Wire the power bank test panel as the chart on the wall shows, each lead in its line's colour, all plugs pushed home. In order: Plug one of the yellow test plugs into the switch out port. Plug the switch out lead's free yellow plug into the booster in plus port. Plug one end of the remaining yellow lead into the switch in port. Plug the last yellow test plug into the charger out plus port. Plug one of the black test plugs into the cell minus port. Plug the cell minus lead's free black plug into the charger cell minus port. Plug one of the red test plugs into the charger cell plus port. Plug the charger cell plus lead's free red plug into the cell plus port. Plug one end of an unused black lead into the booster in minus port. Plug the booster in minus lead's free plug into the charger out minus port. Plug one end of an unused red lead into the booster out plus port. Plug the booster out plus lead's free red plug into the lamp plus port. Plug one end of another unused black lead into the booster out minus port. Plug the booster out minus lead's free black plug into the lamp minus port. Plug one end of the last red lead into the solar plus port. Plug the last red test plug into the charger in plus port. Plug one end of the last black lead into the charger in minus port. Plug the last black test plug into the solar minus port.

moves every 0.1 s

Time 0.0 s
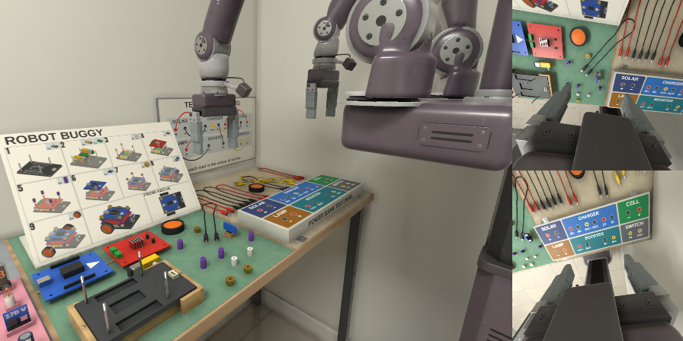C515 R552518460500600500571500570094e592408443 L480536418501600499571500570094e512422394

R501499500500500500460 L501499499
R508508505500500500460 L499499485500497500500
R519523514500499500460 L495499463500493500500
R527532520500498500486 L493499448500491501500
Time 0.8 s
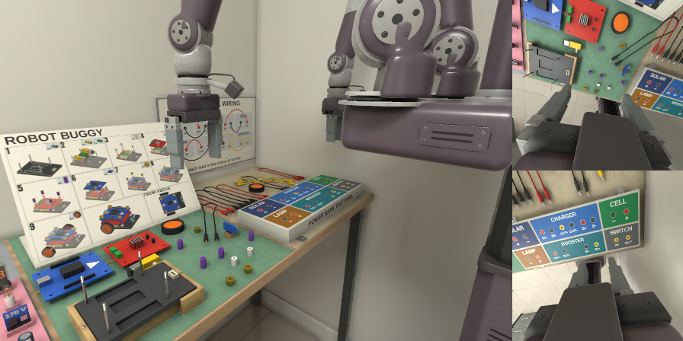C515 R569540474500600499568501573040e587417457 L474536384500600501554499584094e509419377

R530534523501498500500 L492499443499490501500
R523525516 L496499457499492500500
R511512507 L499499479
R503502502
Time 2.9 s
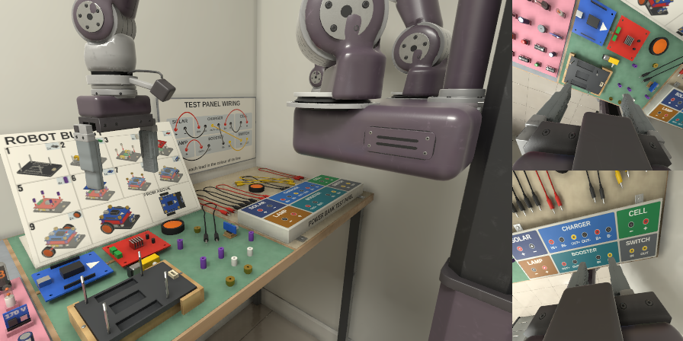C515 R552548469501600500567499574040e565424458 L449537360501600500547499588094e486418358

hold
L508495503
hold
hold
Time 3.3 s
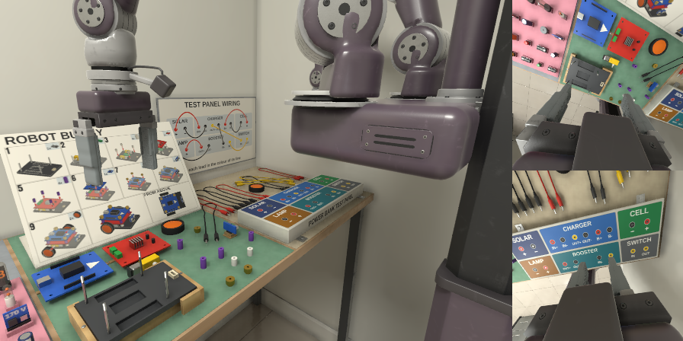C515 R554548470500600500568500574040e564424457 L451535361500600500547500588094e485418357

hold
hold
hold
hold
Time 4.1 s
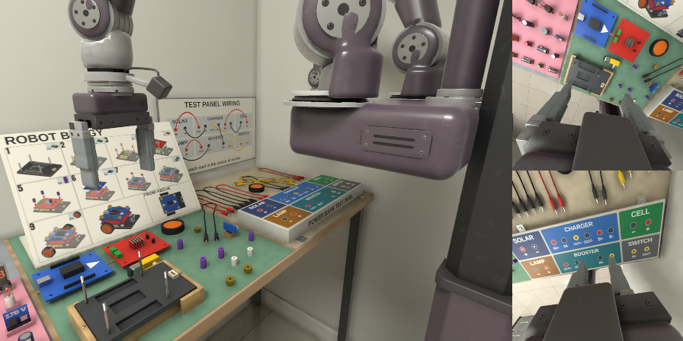C515 R553548470500600500567500574040e564424457 L449536360500600500547500588094e484418357

R501511500e500512500 L501511500e500512500
R502514500e500515500 L502514500e500515500
R502511500e501512499 L502511500e501512500
hold
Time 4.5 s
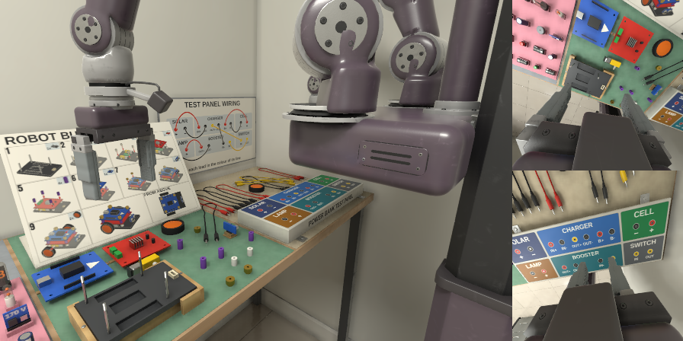C515 R553553470500600500567500574040e564429457 L449541360500600500547500588094e484423357

hold
hold
hold
hold
R501497500e499497500 L501496500e500497500
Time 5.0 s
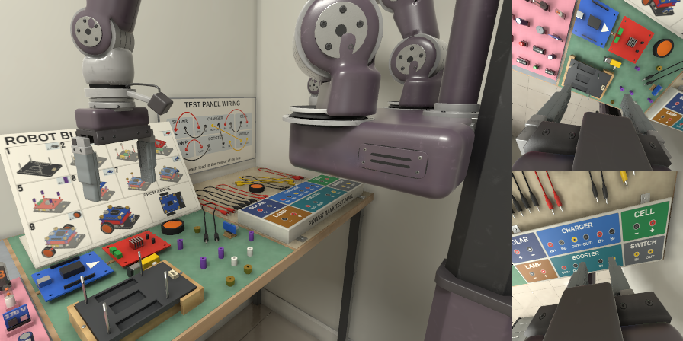C515 R553554470500600500567500574040e564429457 L449541360500600500547500588094e484424357

R501490499e499491500 L501489499e500490500
R501485499e499486500 L501484499e499485500
R501486499e499487501 L501486499e499486500
R501492500 L501493500
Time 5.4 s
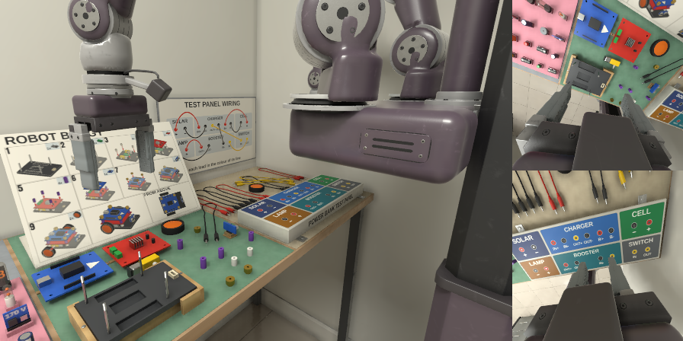C515 R553549469500600500567500574040e564424457 L449536360500600500547500588094e484418357

hold
hold
hold
hold
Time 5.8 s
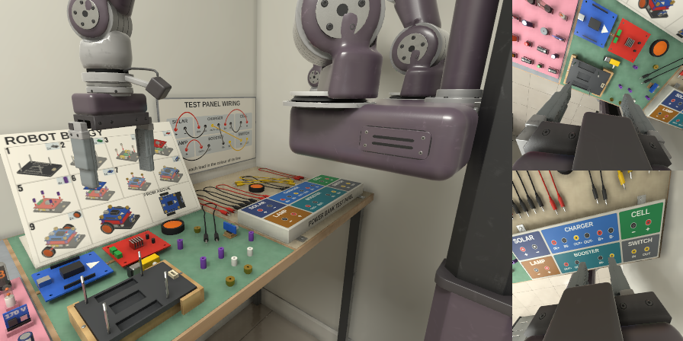C515 R553548470500600500567500574040e564424457 L449536360500600500547500588094e484418357

R495509519500498500479
R489519538500497500500
R486523547500496500500 L501499501
R485523548500496501500
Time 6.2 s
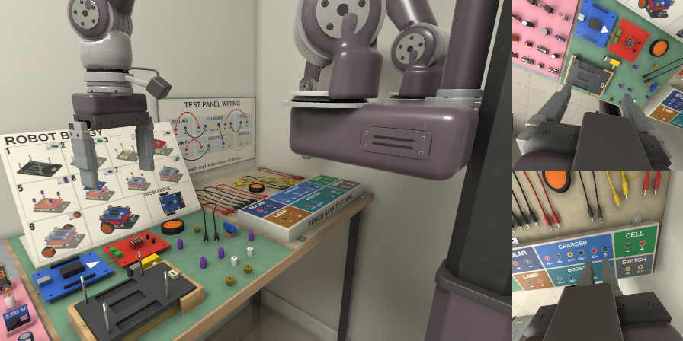C515 R548556485501600499564500577019e562431466 L449536361500600500547500588094e484418357

R486523548501496501500
R486523546501496500500
R486524545501496500500
R486526545501496501500 L501499499
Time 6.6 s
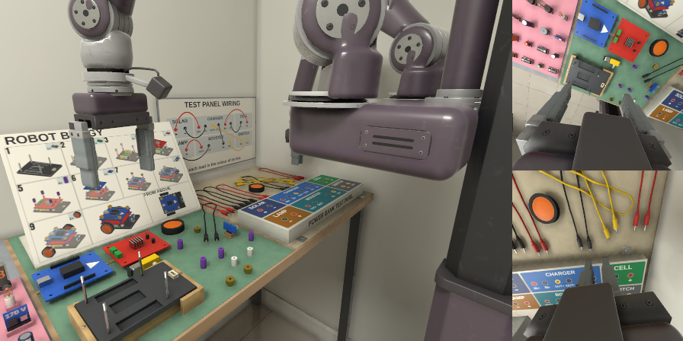C515 R541566504501600499559501581019e559446477 L449536360500600500547500588094e485418357

R486527545501496501500
R487527544502496500500
R489523537502497500500
R491517528501497501500
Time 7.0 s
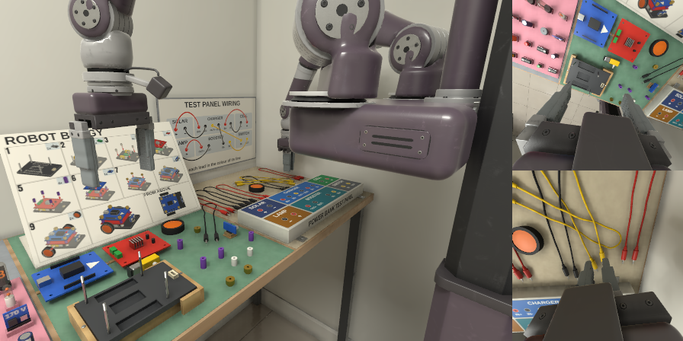C515 R536577521501600499555500584019e558463485 L449536361500600500547500588094e485418357

R495509516
hold
hold
hold
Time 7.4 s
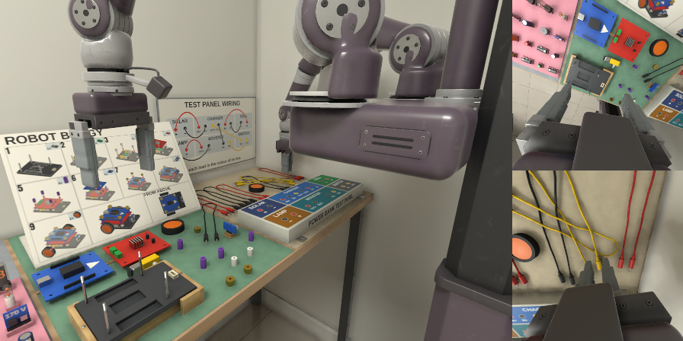C515 R535578524500600500554500584019e558468486 L449536360500600500547500588094e485418357

hold
hold
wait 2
R500499500
hold
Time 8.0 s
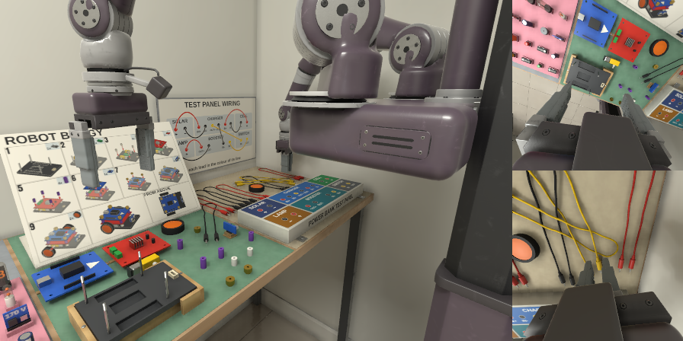C515 R535578524500600500554500584019e558468486 L449536360500600500547500588094e485418357

hold
hold
R506513495
R511526491
R510527492
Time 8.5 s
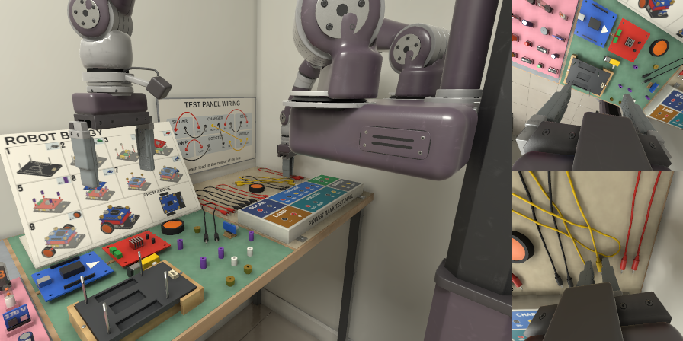C515 R537584522500600500554500584019e558472487 L449536360500600500547500588094e485418357

R504518497
R501511499
R500505499
hold
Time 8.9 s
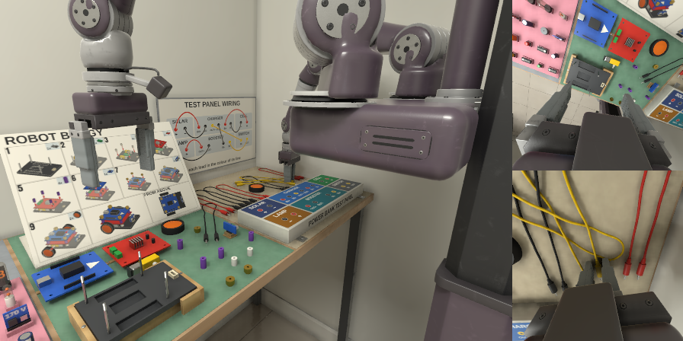C515 R538589522500600500554500584019e558476487 L449536360500600500547500588094e485418357

R501504499
hold
hold
R501501499
R500498499
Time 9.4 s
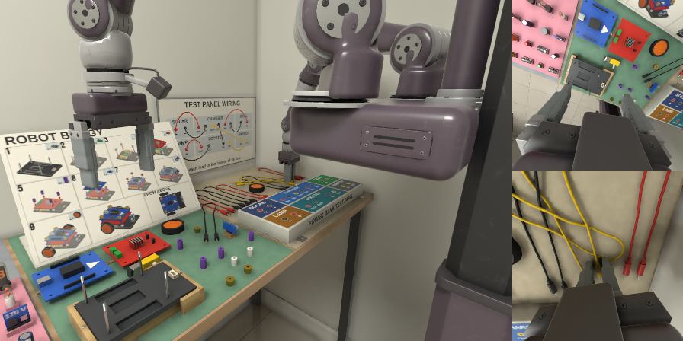C515 R538589522500600501554500584019e558476487 L449536360500600500547500588094e484418357

R498498501
R496499502500500500500
R497499501
hold
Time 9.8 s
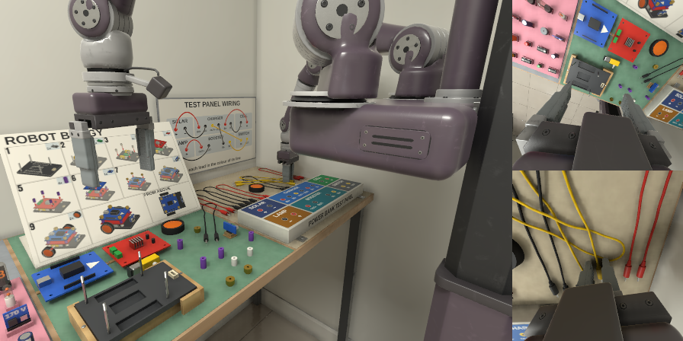C515 R536589523500600500554500584019e557476487 L449536360500600500547500588094e485418357

hold
R500499500500500500497
hold
R501499500500500500497
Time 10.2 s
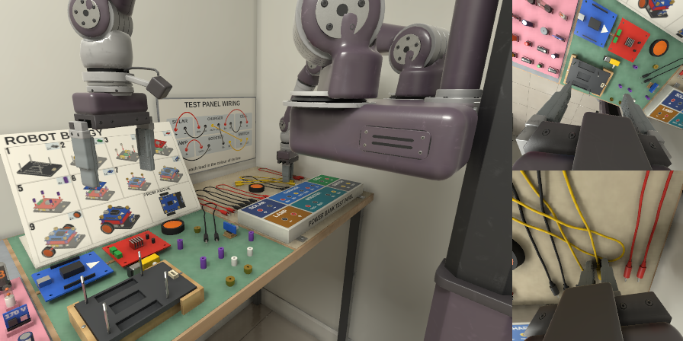C515 R536589523500600500554500584016e557476487 L449536360500600500547500588094e485418357

hold
R501499500500500500497
hold
R500495499
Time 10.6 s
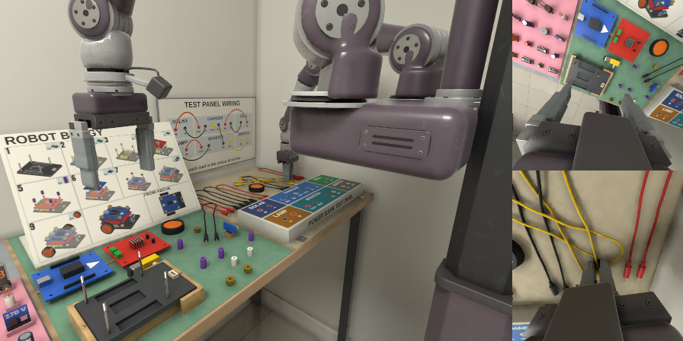C515 R536589523500600500554500584012e557476487 L449536360500600500547500588094e485418357

R500477499
R498457500501501501500
R494447501503504503500
R491447500505507504500
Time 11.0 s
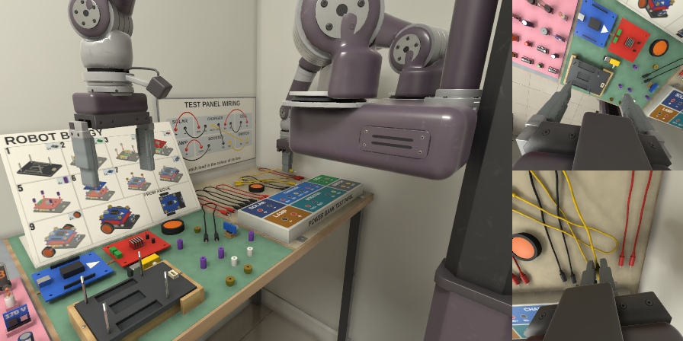C515 R535574523498600502556499583012e558463485 L449536360500600500547500588094e485418357

R487446501506509505500
R485447501506510505500
R484448500506509505500
R484448498505509506500
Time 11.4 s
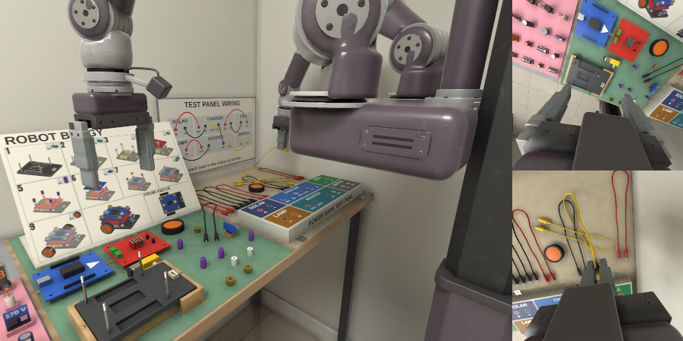C515 R529552523492599513567496574012e559444477 L449536360500600500547500588094e485418357

R483448496505509507500
R482448495505509507500
R482448494505508507500
R482449494504508508500
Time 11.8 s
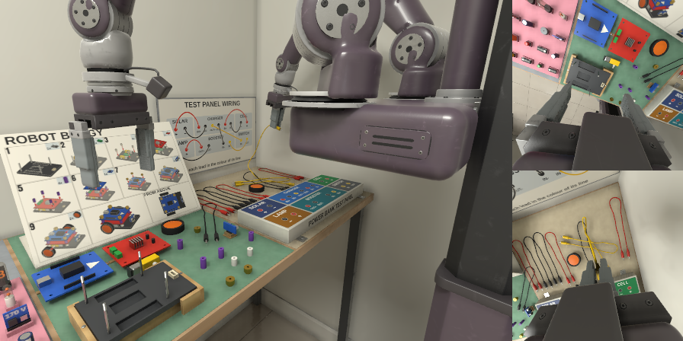C515 R521530521484596522576498565012e561429467 L449536360500600500547500588094e485418357

R487455495504505507500
R492461497504501505500
R494464498504499503500
R494465498503499503500
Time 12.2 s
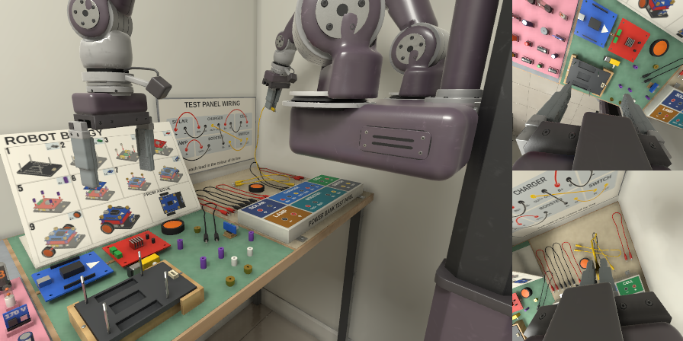C515 R516513520478593529579500562012e565420459 L449536360500600500547500588094e485418357

R495465498503499503500
R496464498504499504500
R497463498504499504500
R498464499504499503500
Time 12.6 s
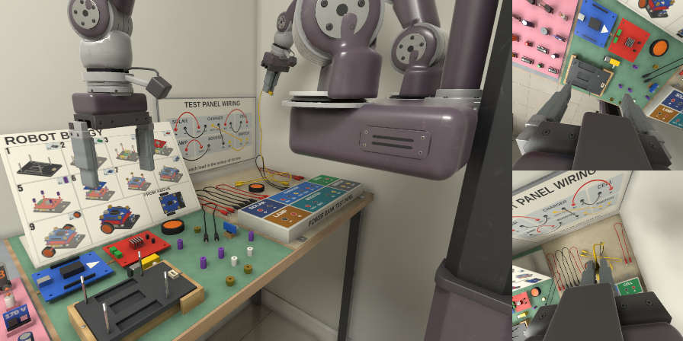C515 R514498519472590534578501563012e569413453 L449536360500600500547500588094e485418357

R498464499504499503500
R498464499504499503500
R499463499504499504500
R499464500504499504500
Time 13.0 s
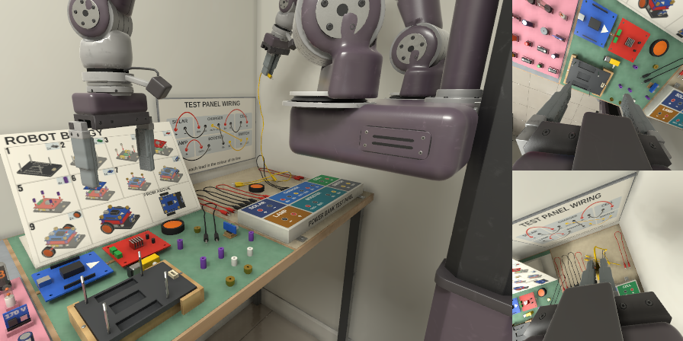C515 R513483519468586538577500564012e573409447 L449536360500600500547500588094e484418357

R500470500504499503500
R500479500504499503500
R500489500503500502500
hold
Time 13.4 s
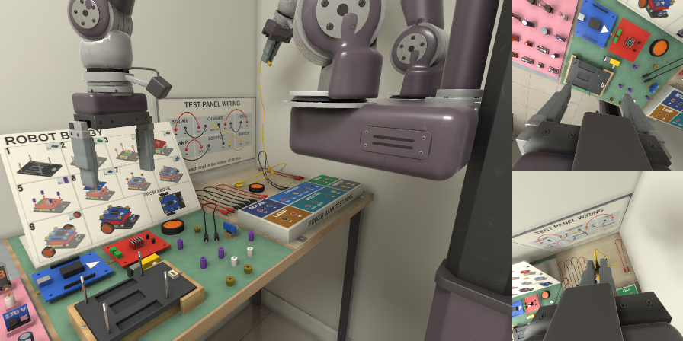C515 R512473519464583543576500565012e576406444 L449536360500600500547500588094e484418357

R501499500
hold
hold
hold
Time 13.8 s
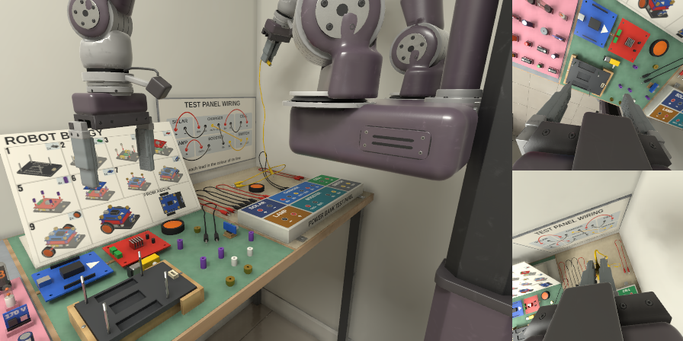C515 R512473519464583543576500564012e576406444 L449536360500600500547500588094e484418357

hold
hold
R502499499
hold
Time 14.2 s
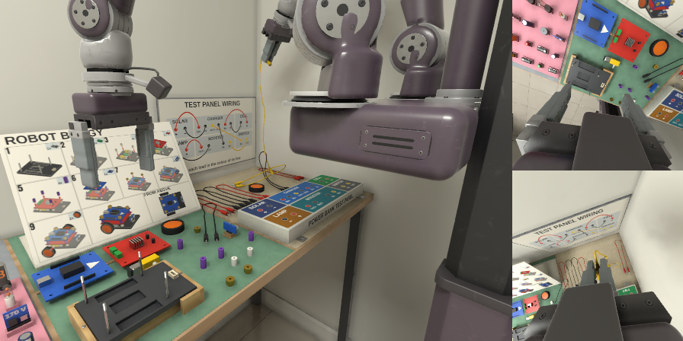C515 R512473519464583543576500564012e576406444 L449536360500600500547500588094e484418357

hold
hold
R503482500503500503500
R504465500506500505500
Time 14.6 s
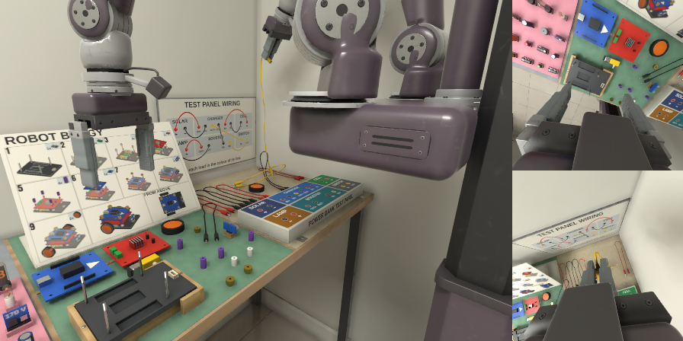C515 R513469519462581545576500564012e577406443 L449536361500600500547500588094e485418357

R505458499507500506500
R505458499507500506500
R504458500507501506500
R504459501507501506500
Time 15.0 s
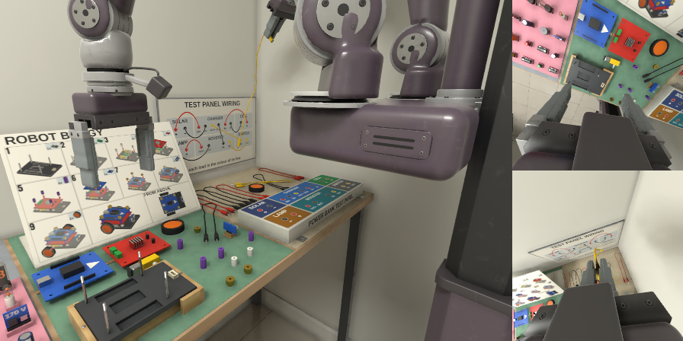C515 R514451518456572554577500564012e583402436 L449536360500600500547500588094e484418357

R504459500508500506500
R504460500508500506500
R504466500507501506500
R504474500507501506500
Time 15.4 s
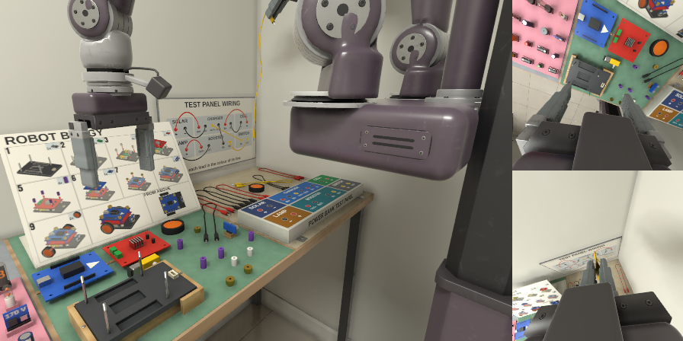C515 R515436519450562561577500563012e588400431 L449536360500600500547500588094e484418357

R502487500504500504500
R501495500
R501499500
hold
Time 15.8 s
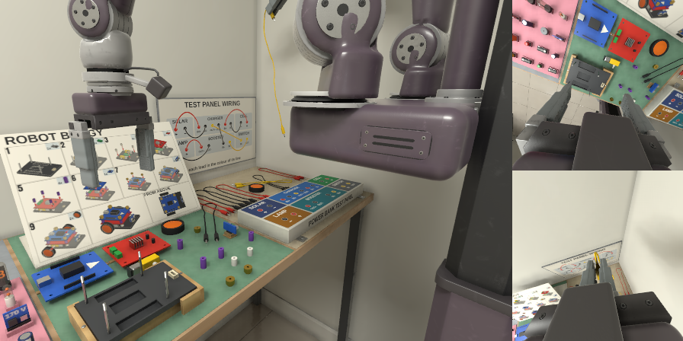C515 R515434519449559562577500563012e589400430 L449536360500600500547500588094e484418357

hold
hold
hold
hold
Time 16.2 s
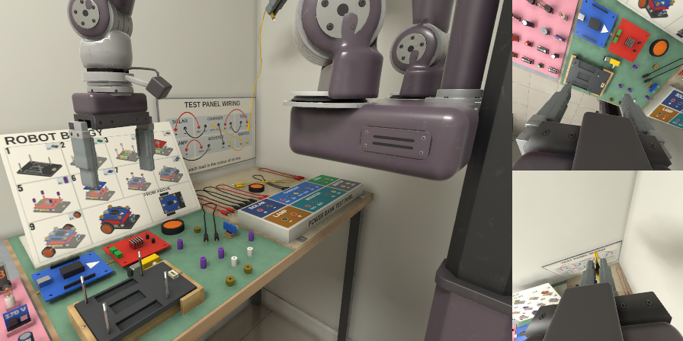C515 R515434519449559562577500563012e589400430 L449536360500600500547500588094e484418357

hold
hold
hold
hold
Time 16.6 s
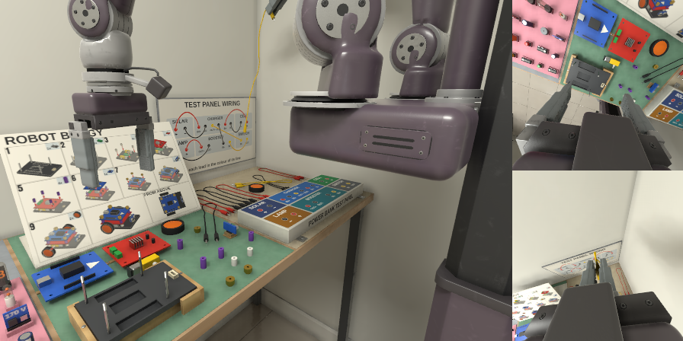C515 R515434519449559562577500563012e589400430 L449536360500600500547500588094e484418357

hold
hold
hold
hold
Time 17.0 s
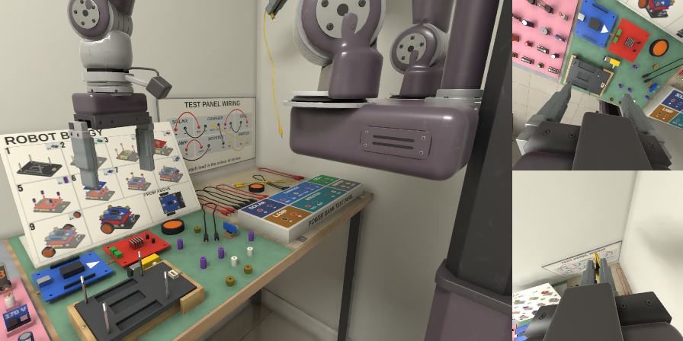C515 R515434519449559562577500563012e589400430 L449536360500600500547500588094e484418357

hold
hold
hold
hold
